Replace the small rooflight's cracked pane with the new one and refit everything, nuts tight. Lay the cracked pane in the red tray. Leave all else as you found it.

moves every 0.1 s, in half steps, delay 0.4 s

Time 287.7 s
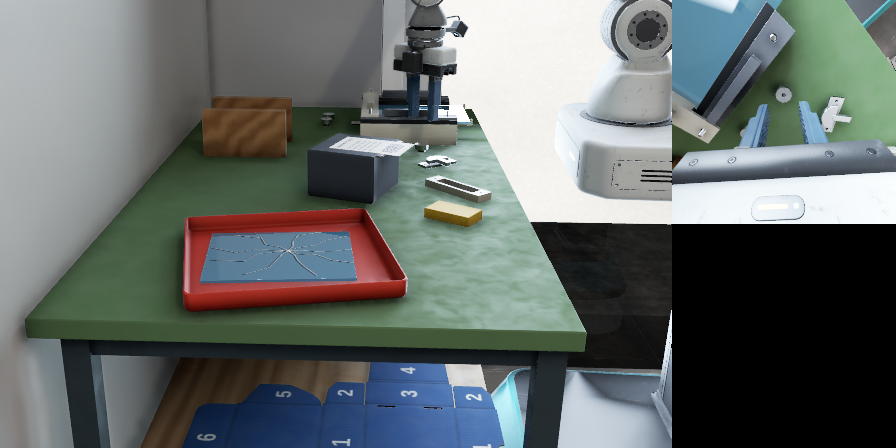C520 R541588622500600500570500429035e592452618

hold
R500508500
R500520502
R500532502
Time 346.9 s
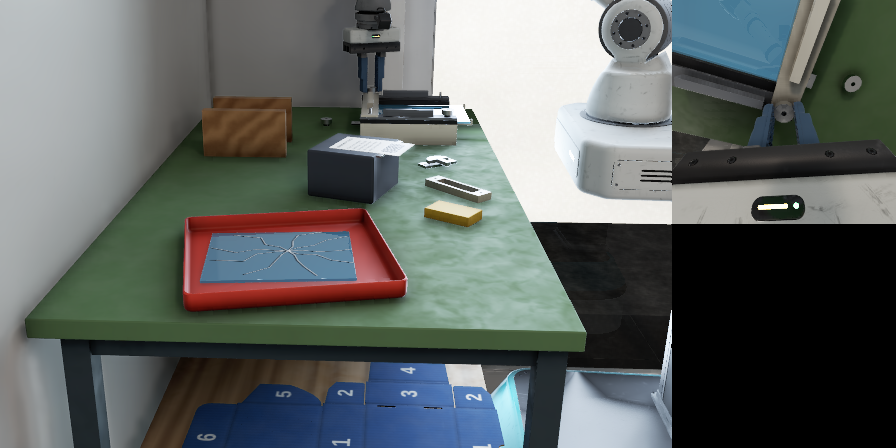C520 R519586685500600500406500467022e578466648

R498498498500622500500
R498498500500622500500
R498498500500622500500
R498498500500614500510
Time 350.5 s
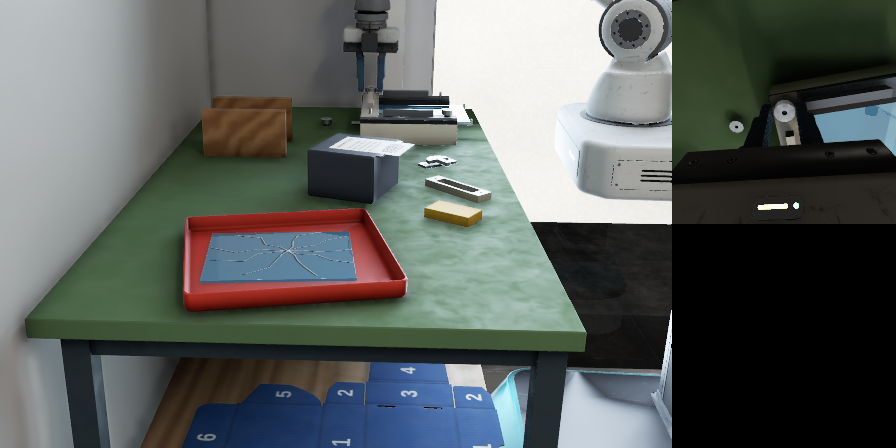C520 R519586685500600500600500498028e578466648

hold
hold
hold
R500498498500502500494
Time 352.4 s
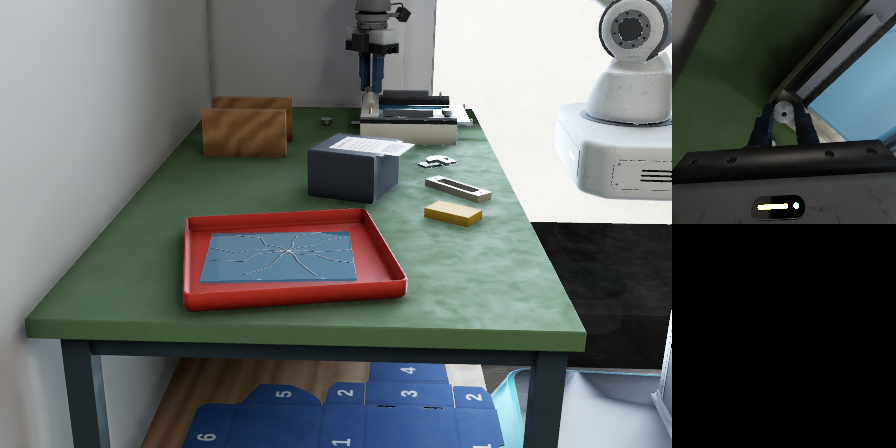C520 R519586685500600500562500421023e578466648

R498498500500624500500
R498498500500624500500
R498498500502624500500
R498498500502624498500
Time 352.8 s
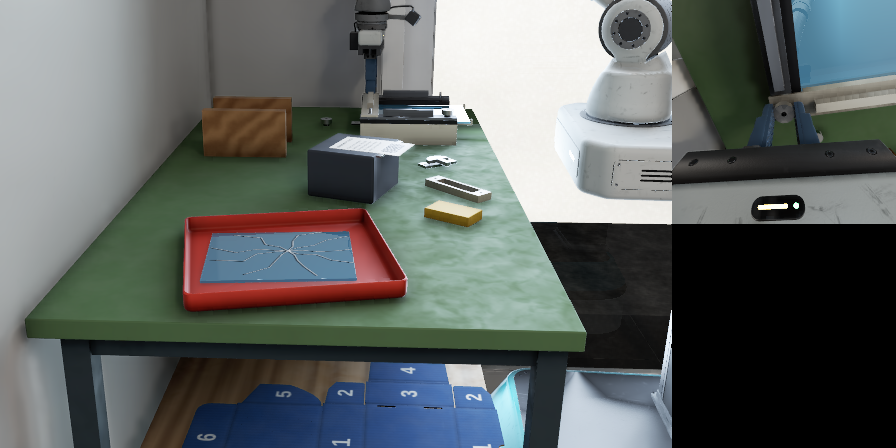C520 R519586685500600500478500402023e578466648

R498498500502622498500
R498498500502622498500
R500498500502622498500
R500498500500622498500
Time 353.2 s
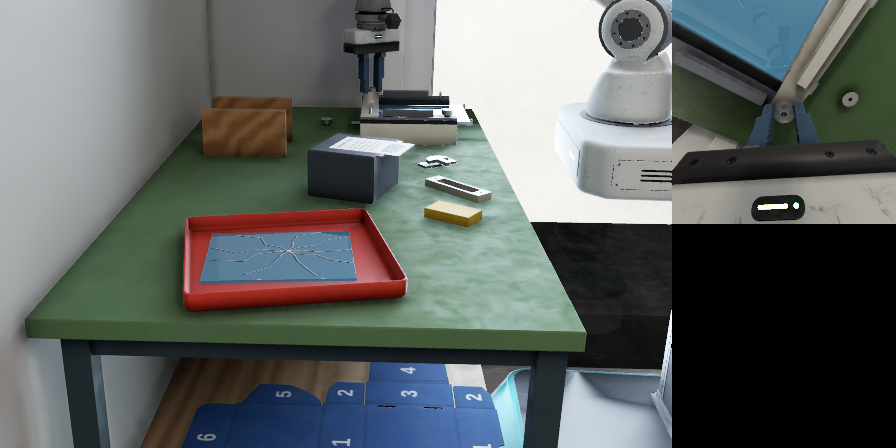C520 R519586685500600500410500456023e578466648

R500498500500622498500
R500498500500622498500
R500498500500622498500
R500498500500622498500
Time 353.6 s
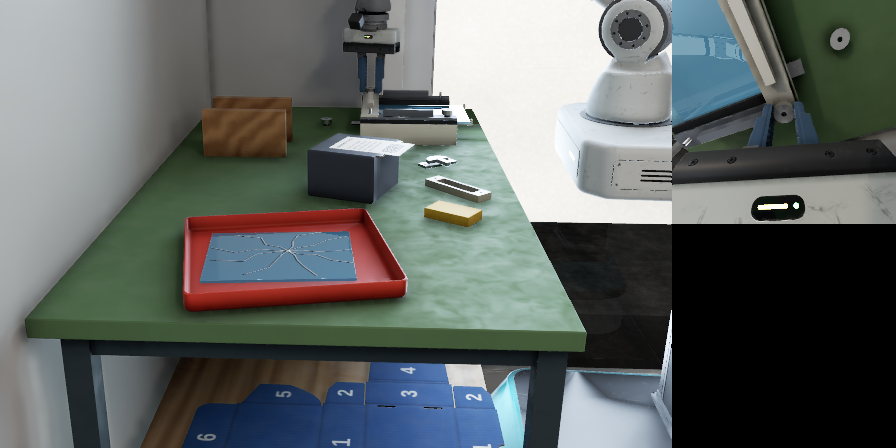C520 R519586685499600500409500542023e578466648

R500498500500614498510
R500498500500574500505
hold
hold
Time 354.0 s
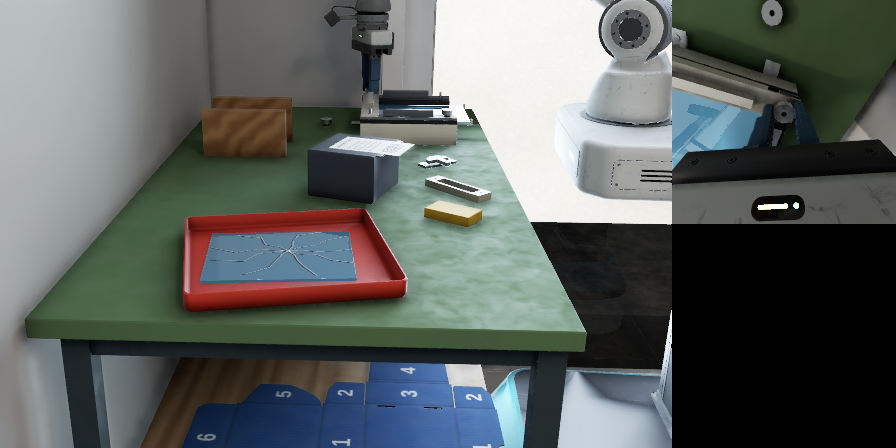C520 R519586685499600500464500593023e578466648

R500500498500492498500
R500500498500452498500
R500500500500406500500
R502500500498384502500
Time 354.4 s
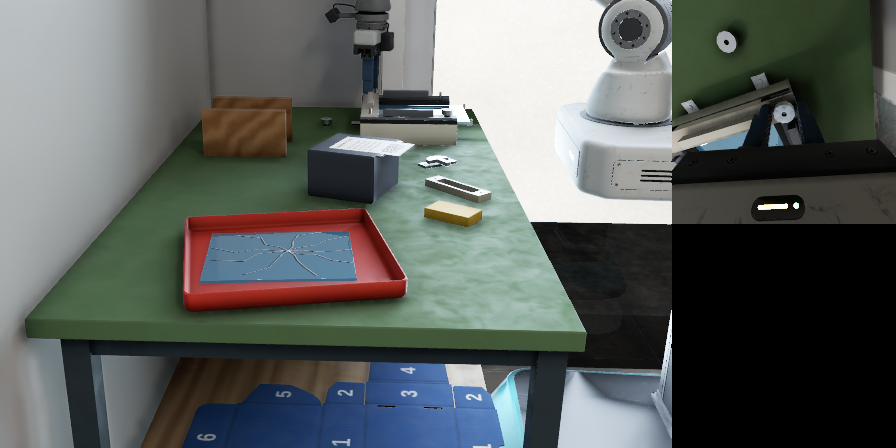C520 R518586685499600500529500596030e578466648

R502500500498380500500
R500500500500380500500
R500500500500378500500
R500500500498378500500
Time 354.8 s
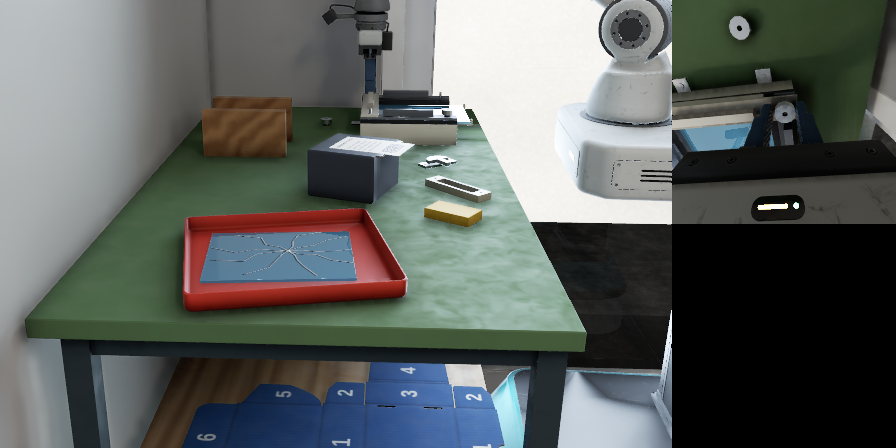C520 R518586685500600500506500600028e578466648

R500500500498380500500
R500500500500380500500
R500498500500380502500
R500498500498380500500
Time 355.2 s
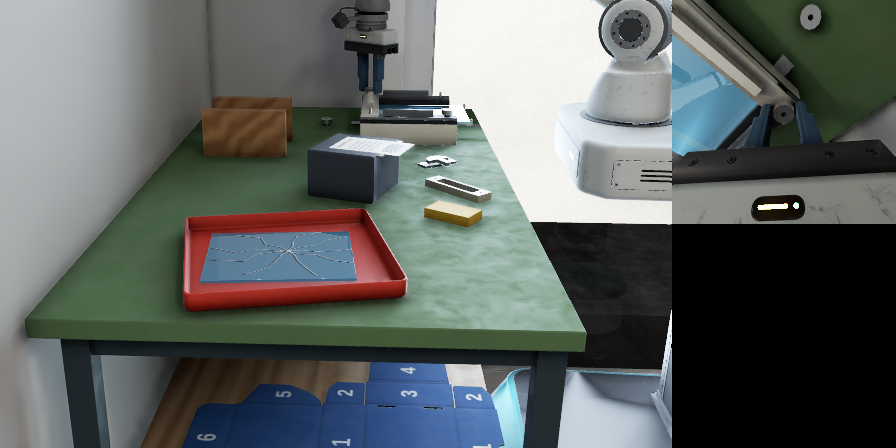C520 R519586685500600500420500560028e578466648

R500500500498380500500
R500500500500378500500
R502500500500378502500
R502500500500380500500
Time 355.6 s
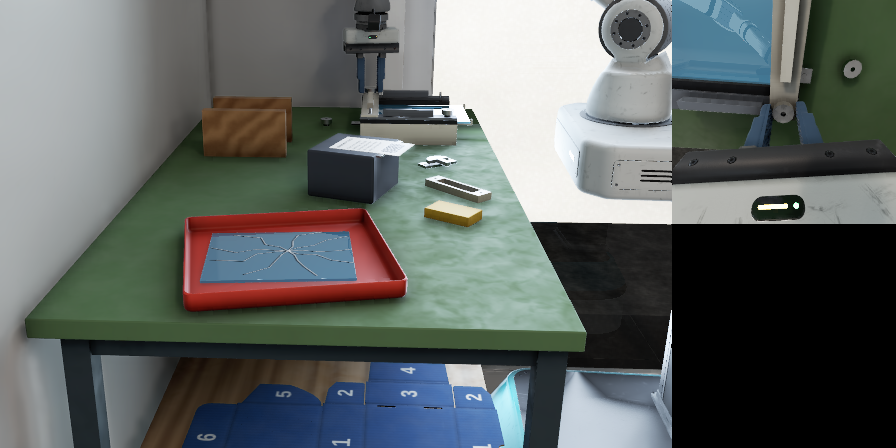C520 R518586685500600500403500477028e578466648

R500500500500380500500
R498498500500378500500
R500498500498378500500
R500500500498380500500
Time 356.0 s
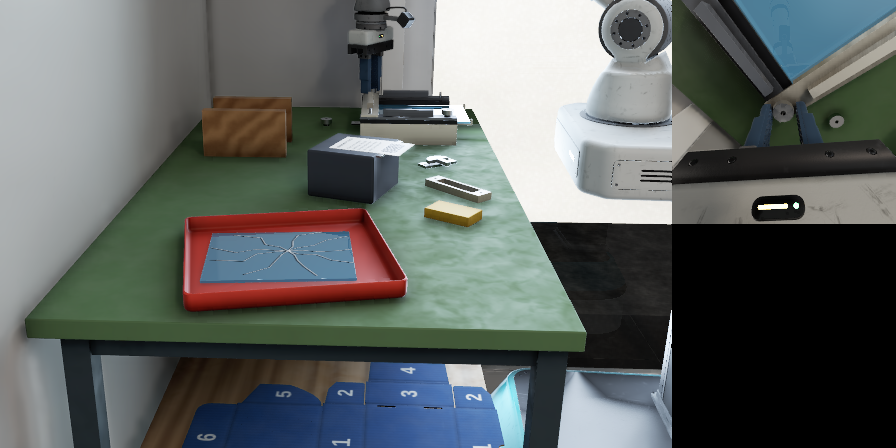C520 R518586685500600500446500416028e578466648

R500500500500388500489
R500500500500428500500
R502500500500472500500
R500500500
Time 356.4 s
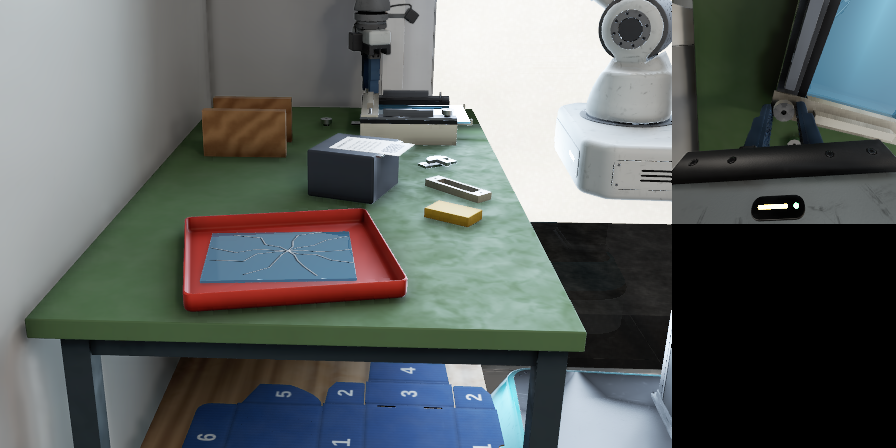C520 R518586685500600500531500405028e578466648

hold
R500500500500502500493
R500500500500500500504
hold
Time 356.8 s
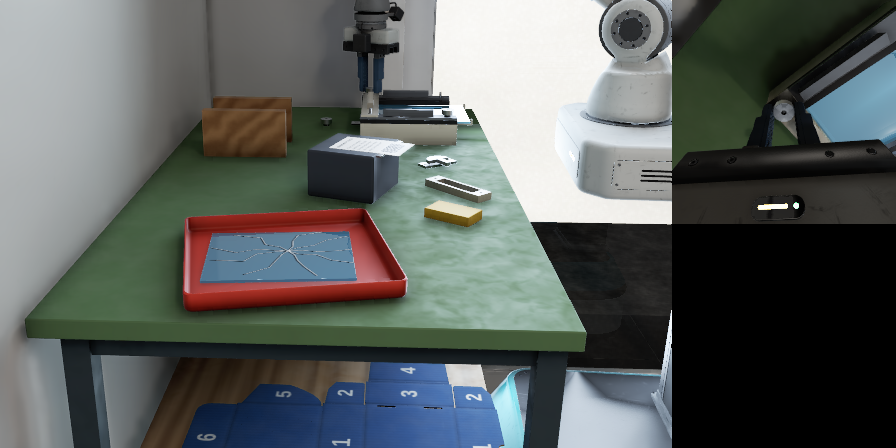C520 R519586685500600500582500442024e578466648

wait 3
R500500500500550500500
R500500500500598500500
R500500500502620500500
R500500500502620500500
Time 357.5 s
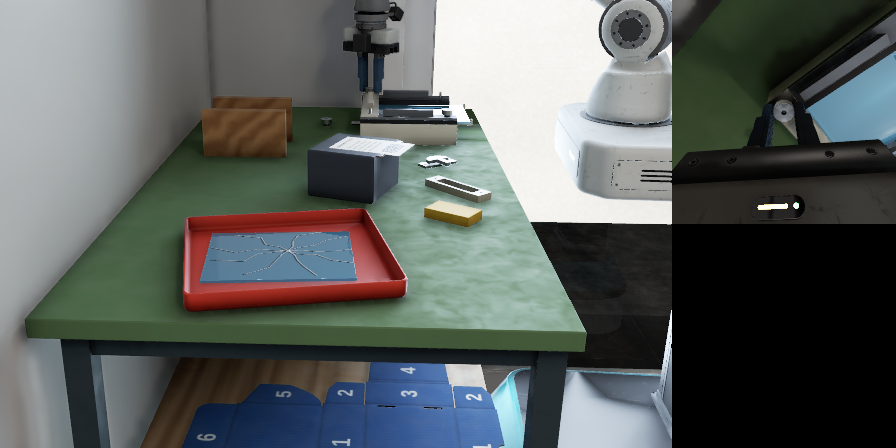C520 R519586685500600500582500443024e578466648

R500500500502620500500
R502500500502620498500
R500500498502622498500
R500500498502622498500
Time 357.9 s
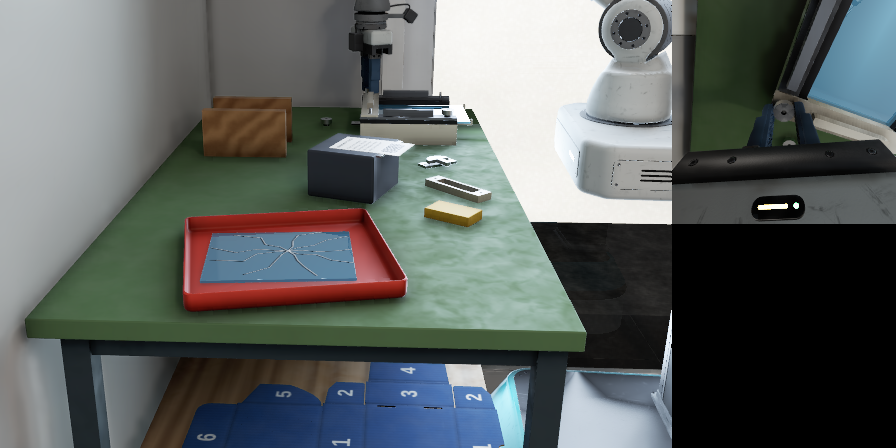C520 R518586685500600500529500404024e578466648

R500500498502620498500
R500500498502620498500
R500500498500620498500
R500500498500620498500
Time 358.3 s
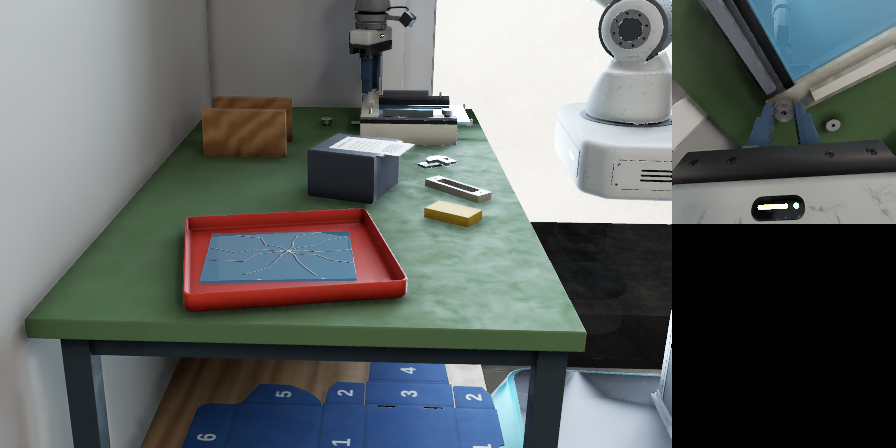C520 R518586685499600500444499417024e578466649

R500500498500620498500
R498500498500616498500
R500500500500466500500
hold
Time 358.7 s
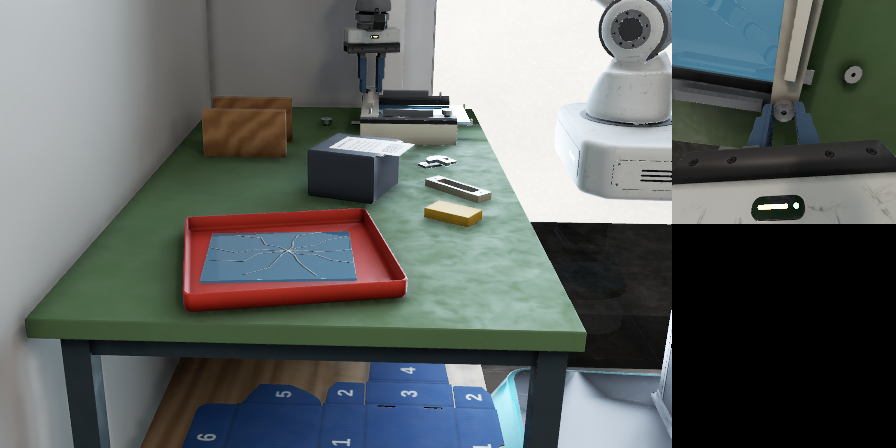C520 R519586685499600500401499489024e578466648

hold
hold
R500500502500496500504
R500500502500508500500
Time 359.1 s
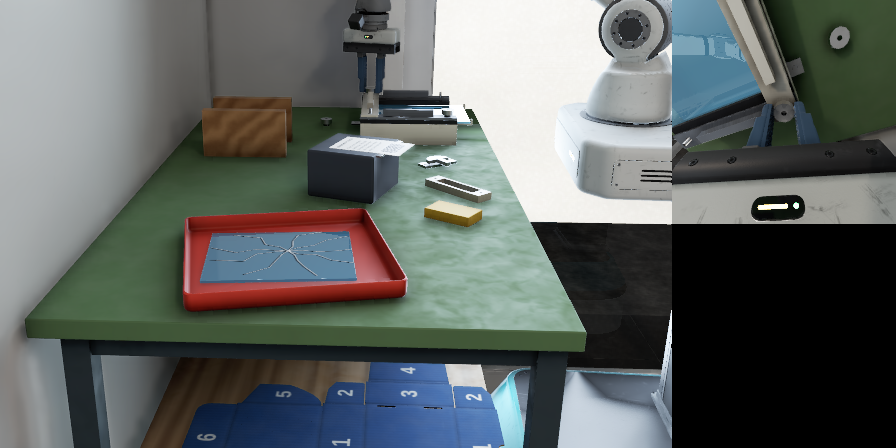C520 R519586685499600500402499520023e578466648

R500500502500538500500
R500500502500554498500
R500500500500538498500
R500500500500516500500
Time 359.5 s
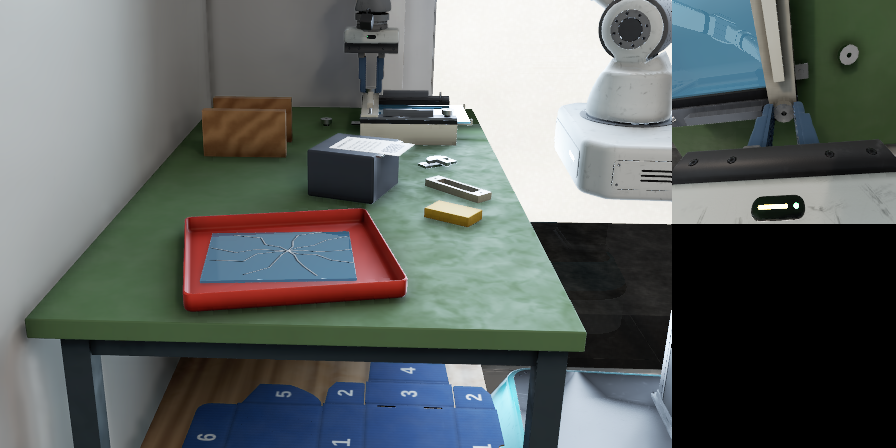C520 R519586685499600500400499508022e578466648

hold
hold
hold
hold
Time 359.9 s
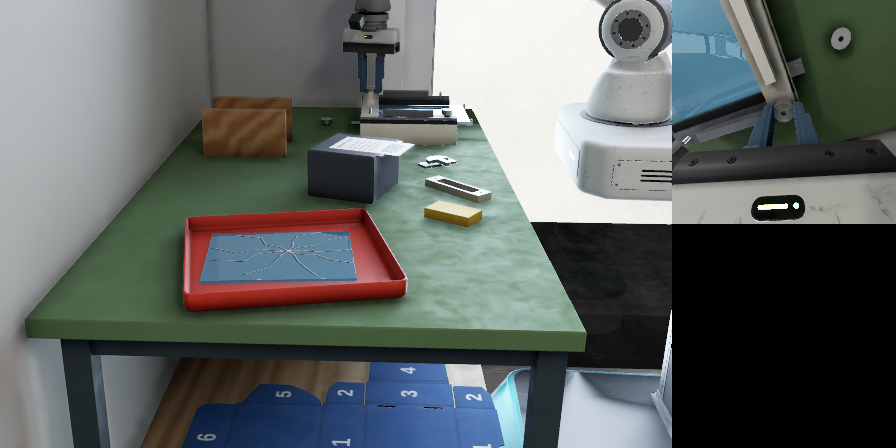C520 R519586685500600500405500531022e578466648

R500500500500504500510
R500500500500504500506
hold
hold
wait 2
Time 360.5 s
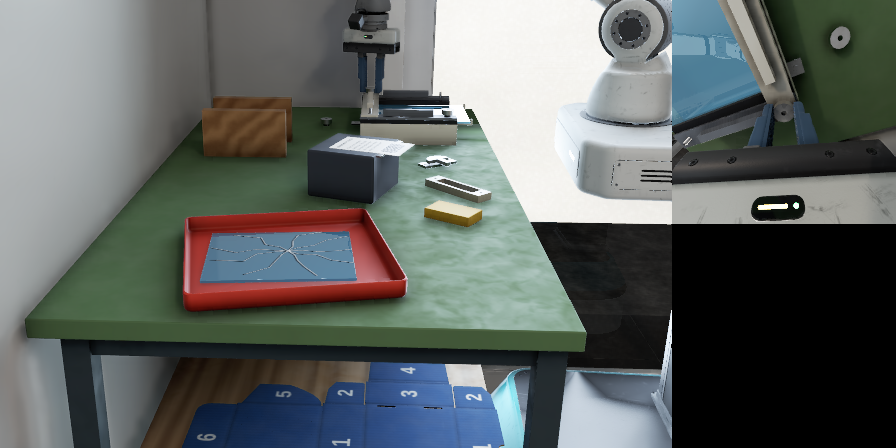C520 R519586685500600500405500532022e578466648

hold
hold
R500488500500502500500
R500476500
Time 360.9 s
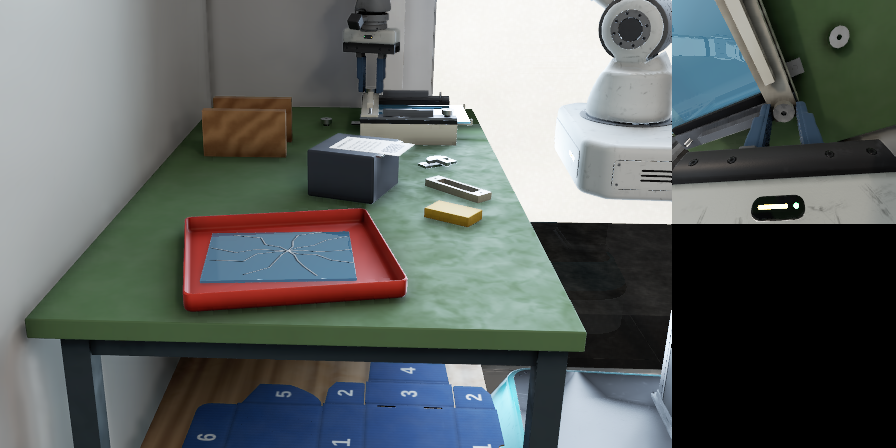C520 R519586685500600500406500533028e578466648

R496464499500490500500
R491462496500474500507
R478472490500444500500
R468488486500416500500
R461500482498398500500
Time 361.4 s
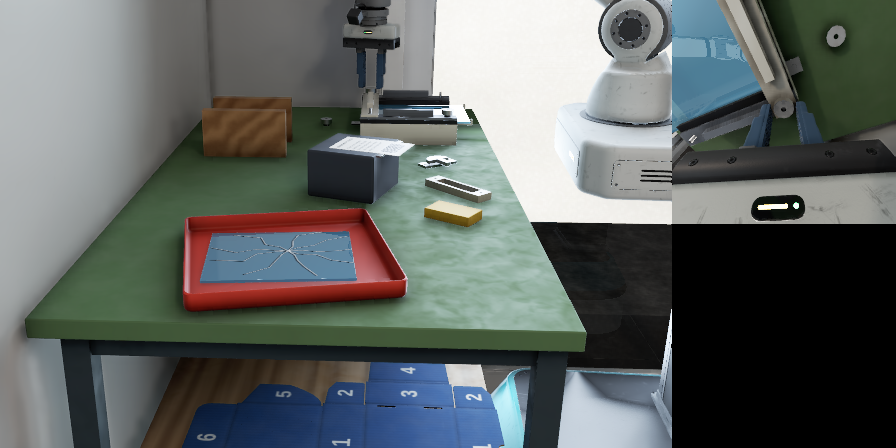C520 R519584685500600500406500534028e579465648

R459506482498390500500
R459506480500388500500
R459508480500388502500
R461512482500388502500
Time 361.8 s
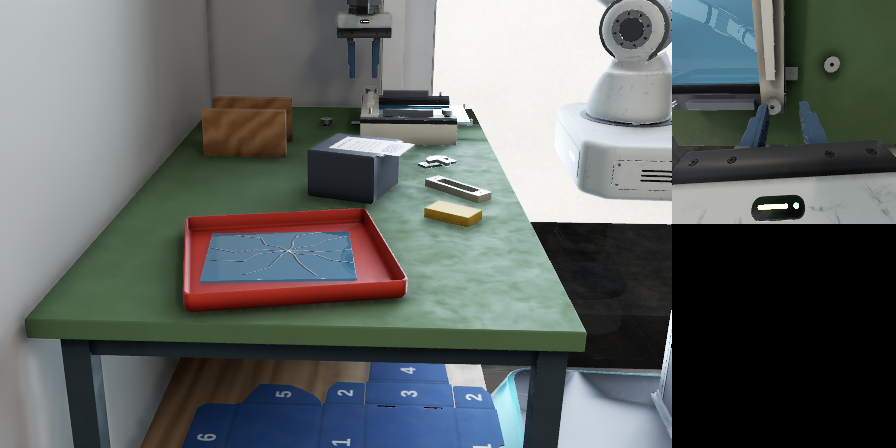C520 R514578683500600500401500487035e579465646

R463518483500386500500
R464522485500386500500
R468528486498390500500
R476534489498406500500
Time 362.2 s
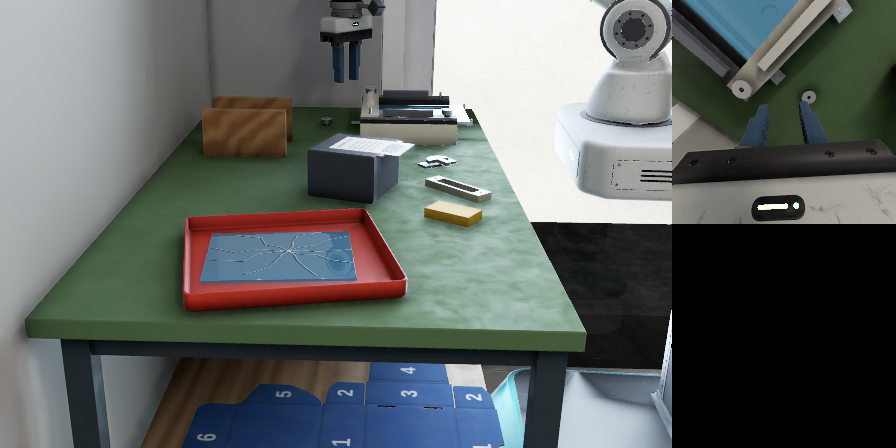C520 R505580679500600500441500419035e574468645

R481538490500428502500
R489534494500456502500
R494524497500480500500
R498514500
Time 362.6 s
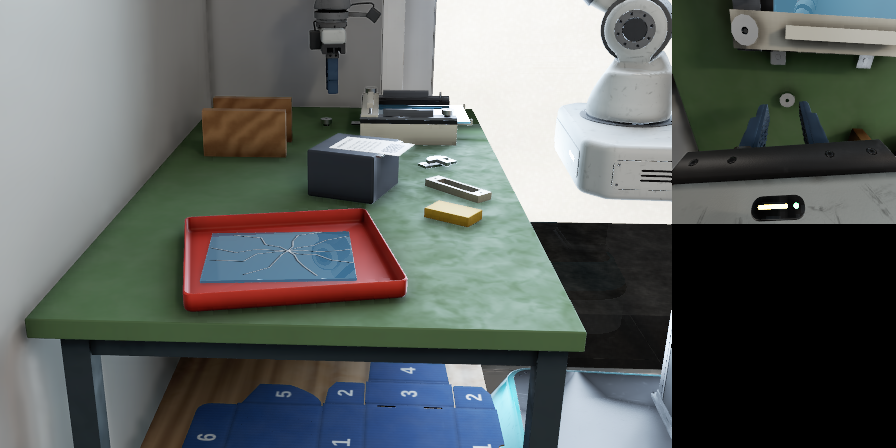C520 R497585676500600500518500402035e567473644

R500504500
hold
hold
R500508500
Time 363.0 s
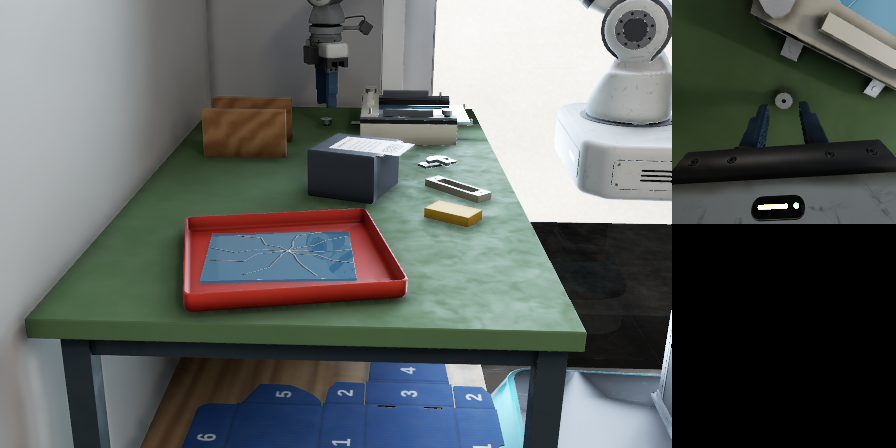C520 R495591675501600500544499410035e563477645

R500520500500500502500
R500532500
R500538500
R500532500
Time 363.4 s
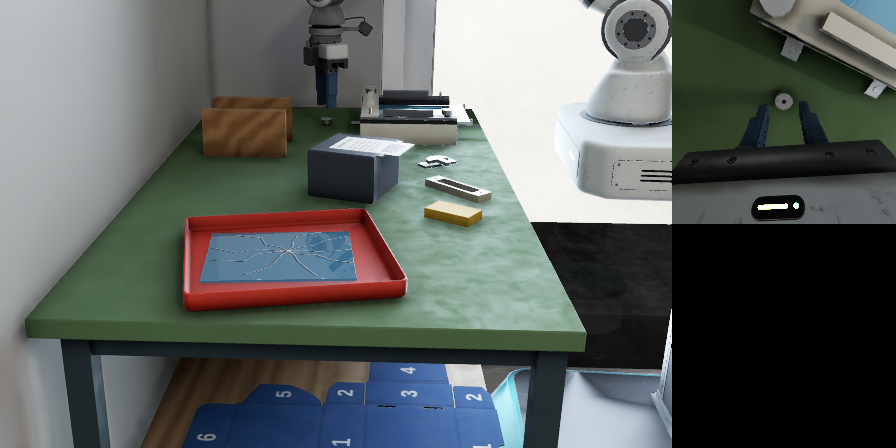C520 R495592675500600500544500410035e563478645

R500520500
hold
R500504500
R500500500500500500482
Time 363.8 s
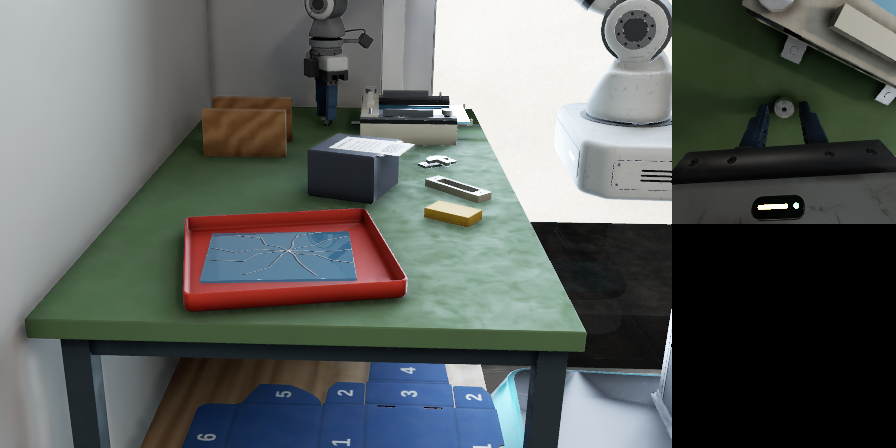C520 R495598675500600500544500410035e561480646

hold
hold
hold
hold
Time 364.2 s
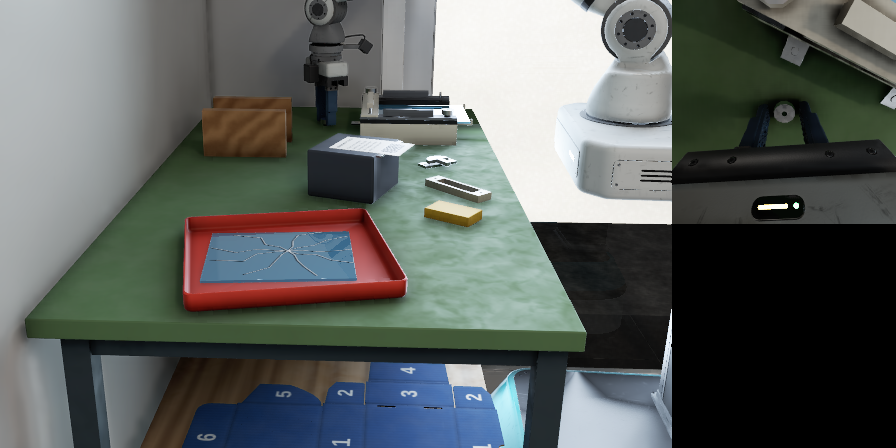C520 R495601675500600500544500410035e560482647

hold
hold
R500500500500500500493
R500500500500500500504
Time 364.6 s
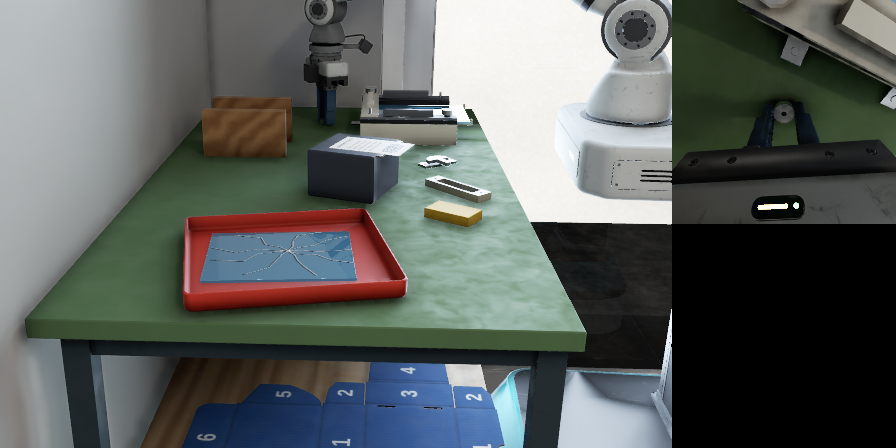C520 R495600675500600500544500410023e560482647

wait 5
R500490500
R500478500
R502458500
R504442499500498500500
R516430501500484500500
R534430504500468500500
R565438510500442500500
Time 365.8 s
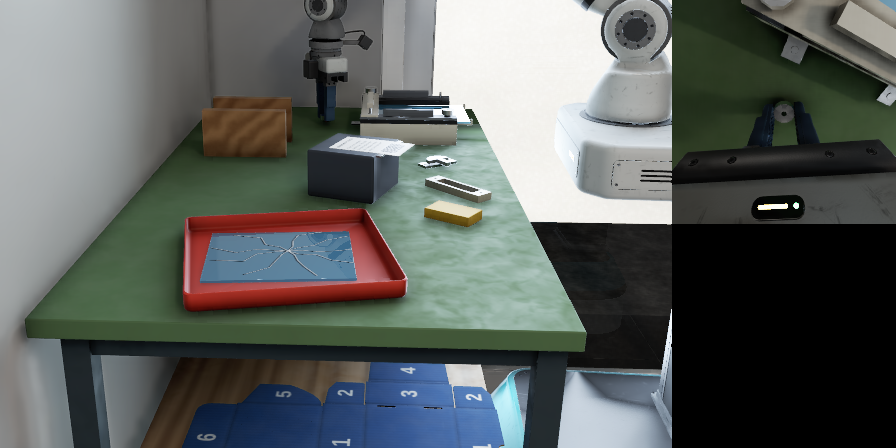C520 R495597675500600500544500410023e561481646

R595452516500418500500
R617472518500406500500
R626488520500400498500
R631496519500398498500
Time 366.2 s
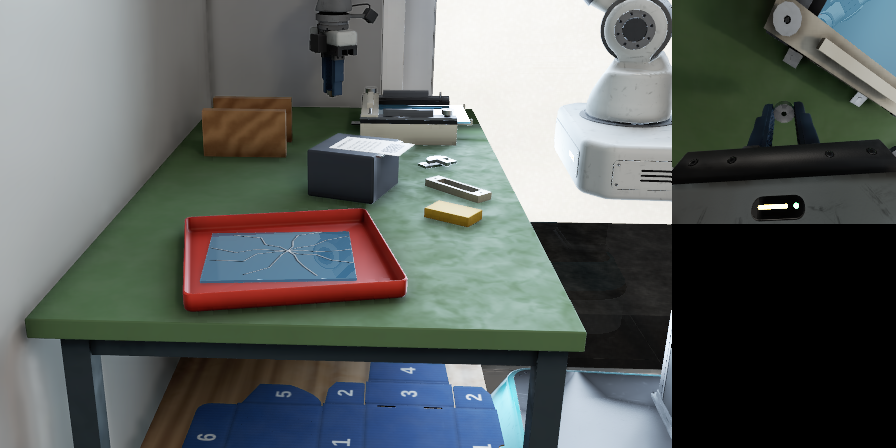C520 R500583675499600500558500419023e568473644

R631498519500398500500
R627500518500402500500
R617504518500408498500
R589512513500430498500
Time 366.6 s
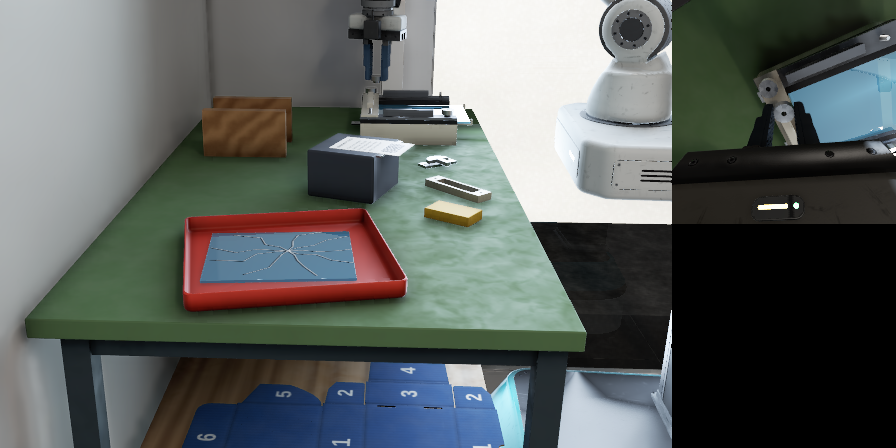C520 R521579679499600500594501466023e583461643

R557520509500454500500
R526522505500476500500
R508518501
R500510500
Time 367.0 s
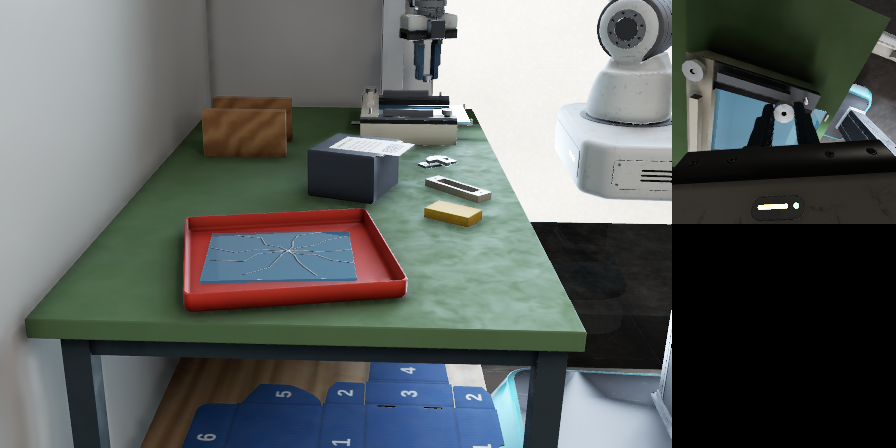C520 R550579683499600500591501541023e598453642

hold
hold
hold
R500500500
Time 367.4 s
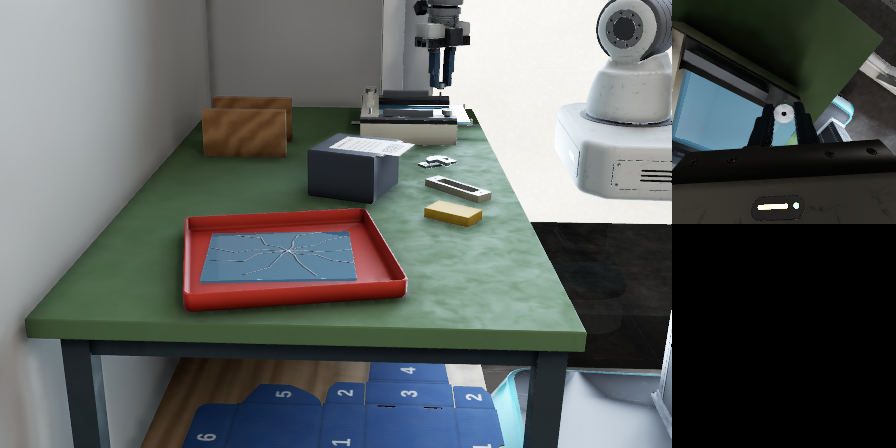C520 R556583684499600500584501554023e600453644

R500504500
R500508500
R500510500
R500510500
R500510500
R500512500
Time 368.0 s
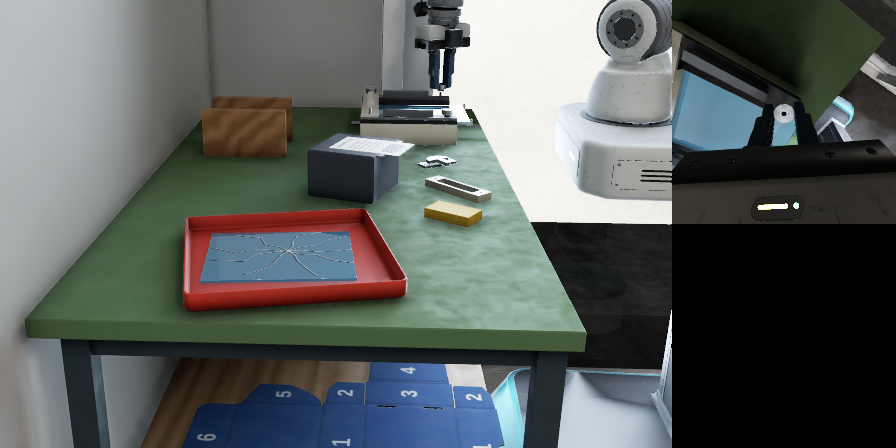C520 R556584683499600500584500554023e600454644

R500512500
R500500500
hold
hold
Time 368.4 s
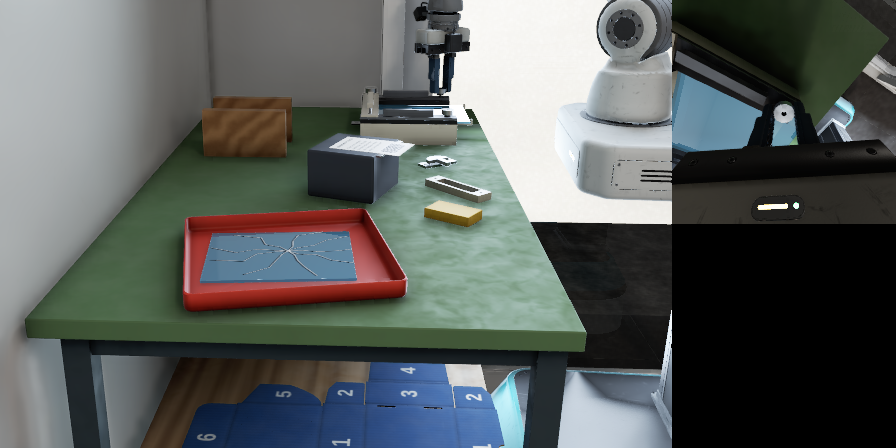C520 R556586684500600500584500554023e598454645

hold
hold
hold
R500500500500548500500
R500500500500598498500
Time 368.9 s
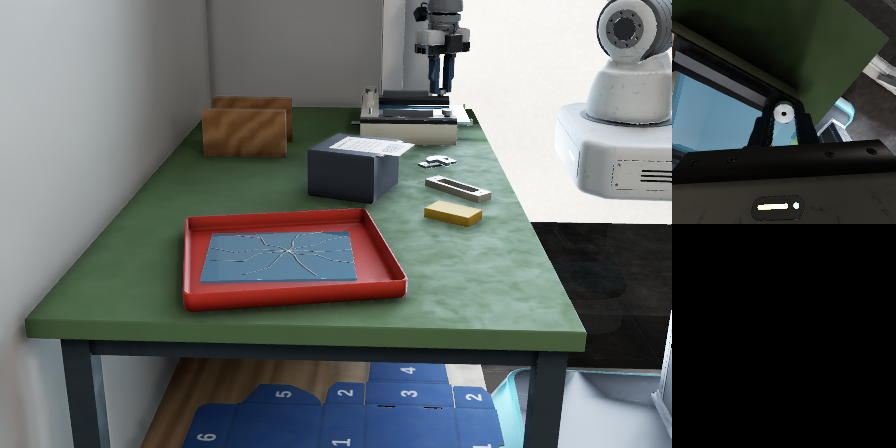C520 R556586684500600500584500554023e598455645

R500500500500620498500
R500500500500622500500
R500500500500622498500
R500500500500622498500
R500500500500622498500
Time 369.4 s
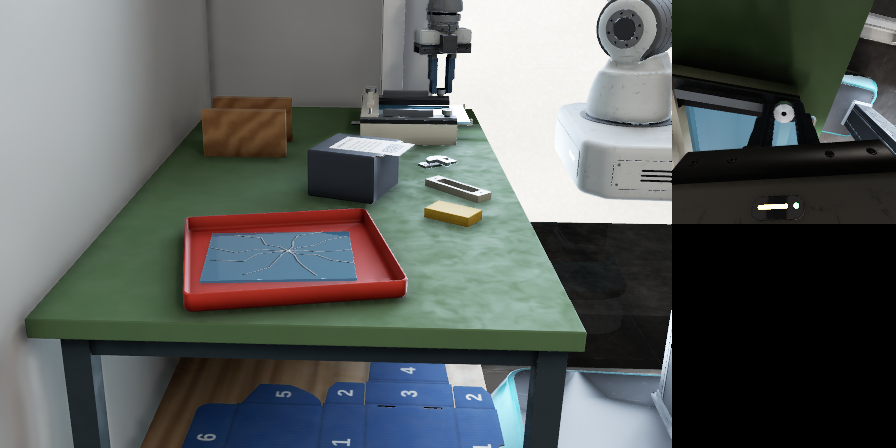C520 R556586684500600500599500512023e598455645

R500500500500622498500
R500500500500622498500
R498500500500622498500
R498500500500622498500
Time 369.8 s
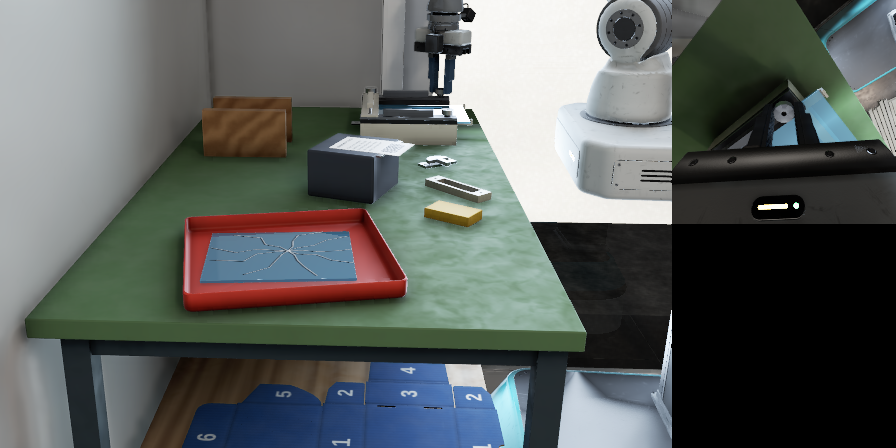C520 R556586684499600500572500431023e598455645

R498500500500622500500
R498500500500622500500
R498500500500622500500
R498500500500622500500
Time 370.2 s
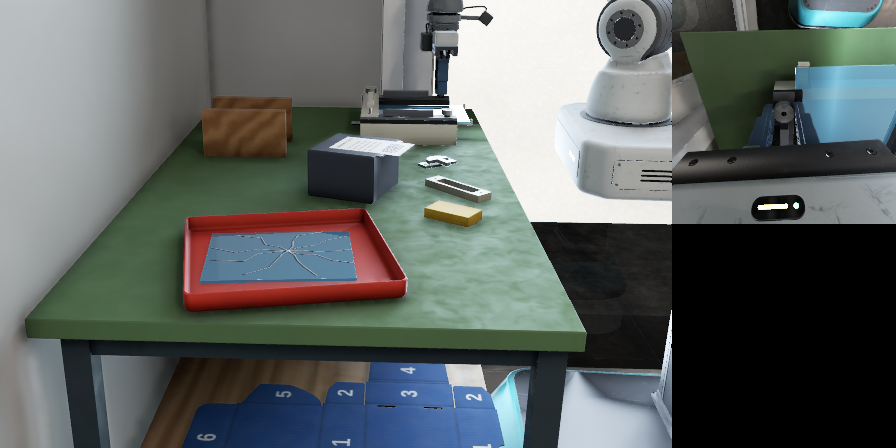C520 R556586683500600500492500400023e598455645

R498500500500622500500
R498500500500622500500
R498500500500622498500
R498500500500622498500
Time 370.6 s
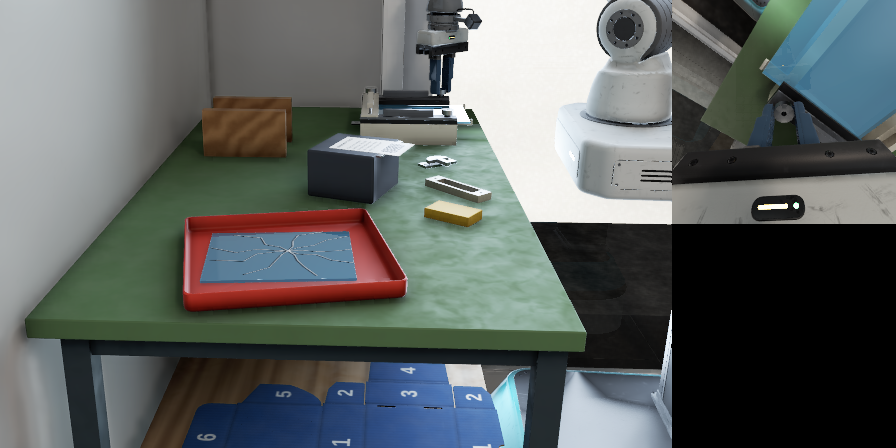C520 R556586683500600500418500443023e598455645

R498500500500622498500
R498500500500622498500
R498500500500622498500
R498500500500620498500
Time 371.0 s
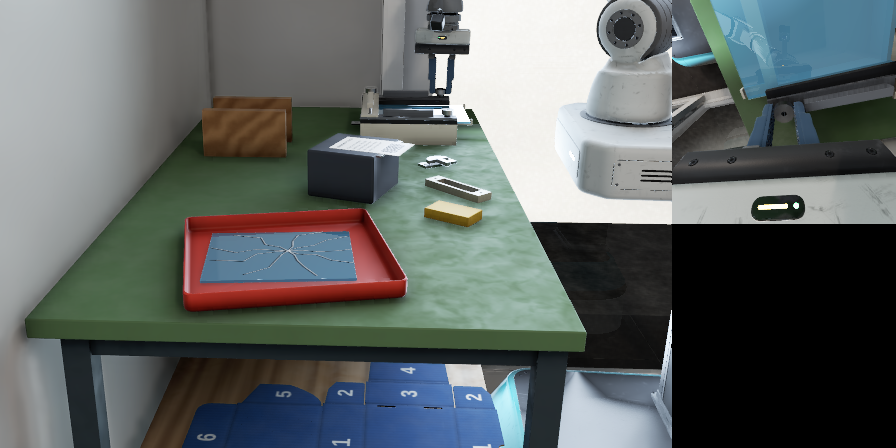C520 R556586683500600500404500528023e598455646

R498500500500620498500
R498500500500622498500
R498500500500614500510
R498500500500574500505
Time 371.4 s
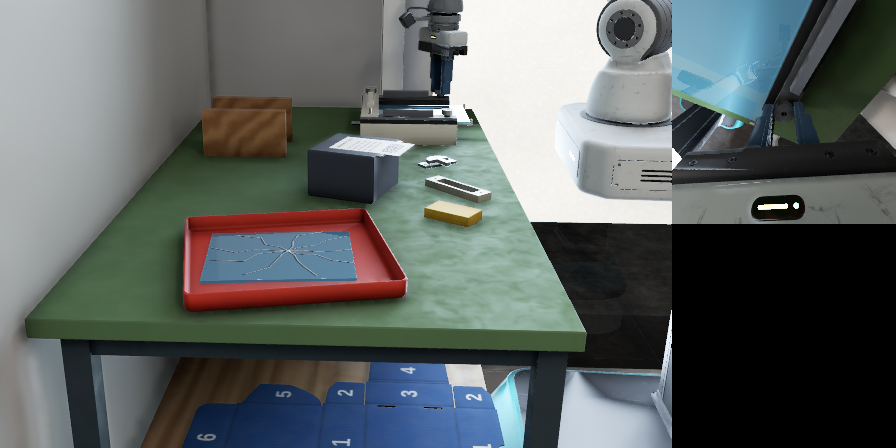C520 R556586683499600500461500592023e598455645

hold
hold
R502500500500492500500
R502500500500450500500
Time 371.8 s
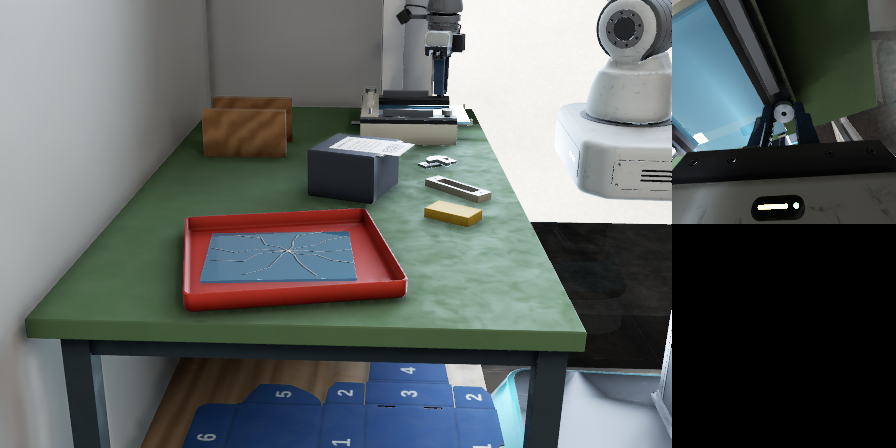C520 R556586683500600500541500591023e598455645

R500500500500406500500
R500500498498384500500
R500498498498380500500
R500498500498378502500
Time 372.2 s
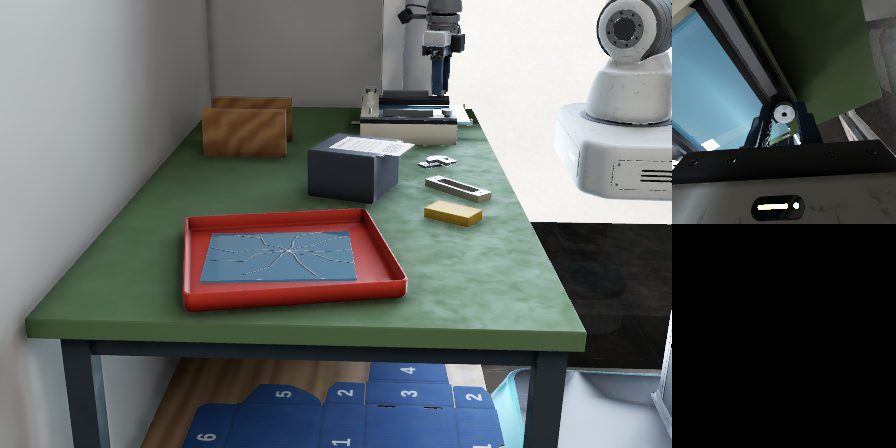C520 R555586684500600500541500591028e598455646

R500500500500378502500
R500500500500378502500
R500500500500378500500
R500500500500378500500
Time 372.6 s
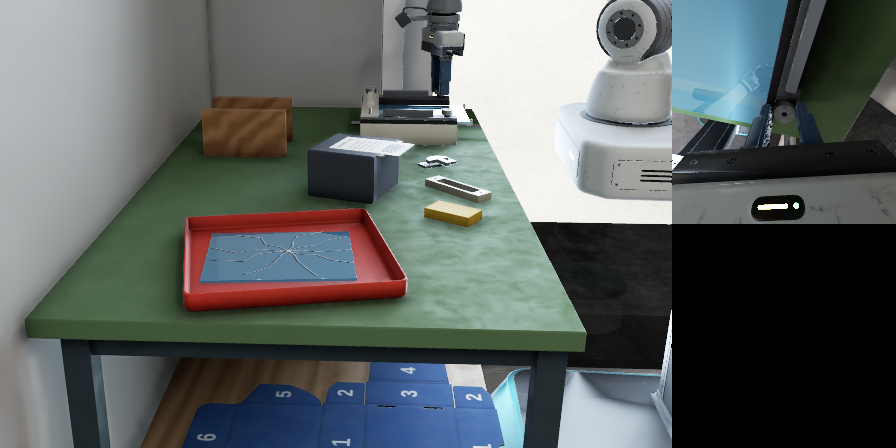C520 R555586683500600500460500591028e598455645

R497498493500378500500
R500500500498378500500
R500500500498378500500
R498500498498378500500
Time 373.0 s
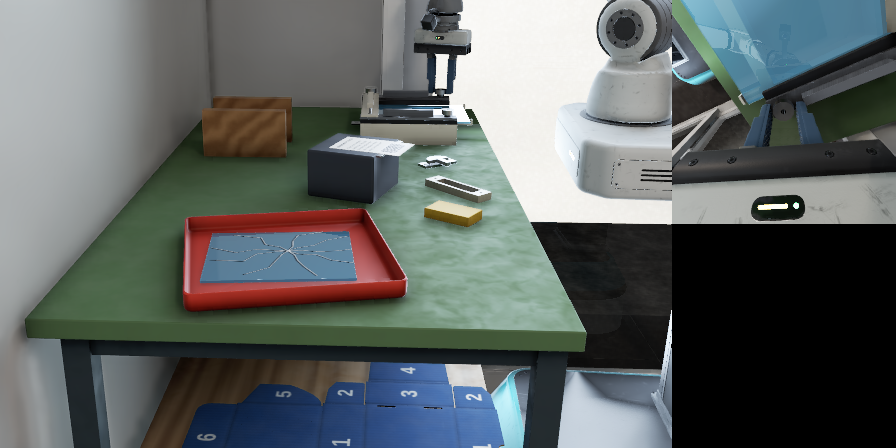C520 R556586684500600500404500527028e598455646

R498500500500378502500
R500500502500378502500
R502500500500378500500
R500498498500378500500
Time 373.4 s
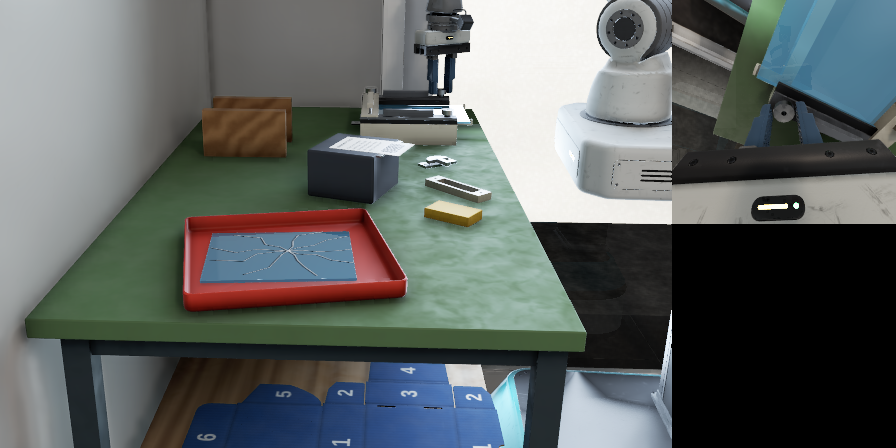C520 R555586683500600500418500442028e598455646

R500500500498378500500
R500500500498378500500
R500500500500378500500
R500498500500378502500
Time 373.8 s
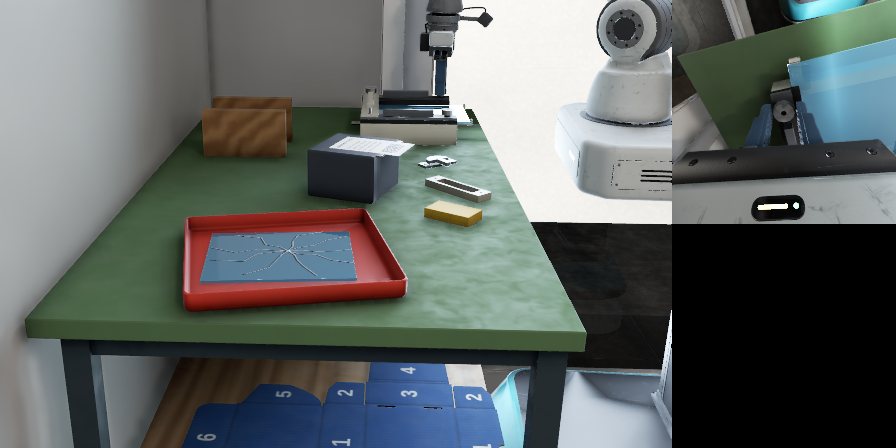C520 R555586683500600500482500402028e598455646

R500500500500378502500
R500500500500378500500
R500500492500378500500
R498500498500378500500
